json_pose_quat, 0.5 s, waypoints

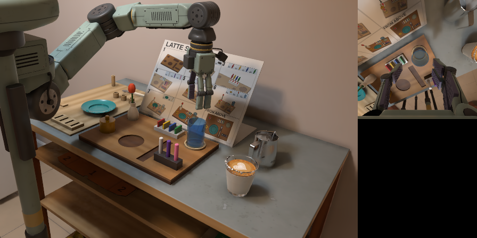R 575 -303 174, 0 0 -100, -51 -86 0, 71. Base. Camera -220 -787 546, 74 51 -43, 59 -81 6
{"arm": {"position": [0.575, -0.303, 0.174], "rotation": [0.001, 0.965, -0.264, 0.000], "gripper": 0.071}, "base": [0.000, 0.000, 0.000]}

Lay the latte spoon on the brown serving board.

{"arm": {"position": [0.635, -0.179, 0.250], "rotation": [-0.002, 0.930, -0.367, -0.001], "gripper": 0.031}}
